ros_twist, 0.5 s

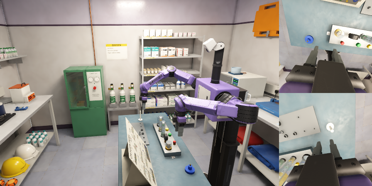R 567 -300 150, 6 0 -100, -3 -100 0, 30. L 400 259 213, 1 0 -100, 0 -100 0, 48. Base. Camera 727 1163 792, -8 -95 -32, -100 9 -1

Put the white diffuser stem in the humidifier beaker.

right_twist: {linear: {x: 0.030, y: -0.034, z: -0.024}, angular: {x: 0.01, y: 0.08, z: 0.08}}
right_gripper: {position: 0.030}
left_twist: {linear: {x: 0.000, y: 0.000, z: 0.000}, angular: {x: 0.00, y: 0.00, z: 0.00}}
left_gripper: {position: 0.048}
cmd_vel: {linear: {x: 0.000, y: 0.000}, angular: {z: 0.000}}
